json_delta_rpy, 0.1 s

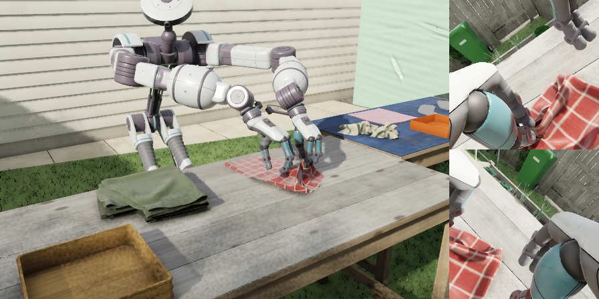R 1041 -31 895, 10 1 -99, 94 32 10, 41, tips 22 27 153, 30 88 154, 6 88 155. L 1007 136 862, 7 1 -100, -100 0 -7, 0, tips 23 -45 154, 31 -64 155, 7 -60 154. Base. Camera 2004 -803 1383, -81 48 -33, 52 86 -2

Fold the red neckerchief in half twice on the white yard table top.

{"right": {"position": {"x": 0.0, "y": 0.9, "z": 1.1}}, "left": {"position": {"x": 0.7, "y": -0.6, "z": 3.7}, "rotation": {"roll": -0.1, "pitch": 0.1, "yaw": -0.2}}}
